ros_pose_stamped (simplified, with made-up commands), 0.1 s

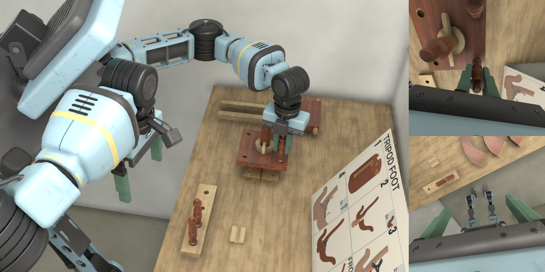R 363 -39 359, 0 0 -100, 0 -100 0, 110. L 526 403 128, 0 0 -100, 100 -5 0, 20. Base. Camera 745 -603 1018, -31 70 -64, 91 40 0
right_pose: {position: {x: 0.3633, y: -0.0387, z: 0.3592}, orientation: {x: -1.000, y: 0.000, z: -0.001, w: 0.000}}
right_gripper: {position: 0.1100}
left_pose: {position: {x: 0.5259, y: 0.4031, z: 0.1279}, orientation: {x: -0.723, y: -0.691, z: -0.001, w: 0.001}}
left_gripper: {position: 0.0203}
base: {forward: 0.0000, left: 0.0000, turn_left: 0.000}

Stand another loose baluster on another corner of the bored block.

right_pose: {position: {x: 0.3633, y: -0.0388, z: 0.3591}, orientation: {x: -1.000, y: 0.000, z: -0.001, w: 0.000}}
left_gripper: {position: 0.0463}
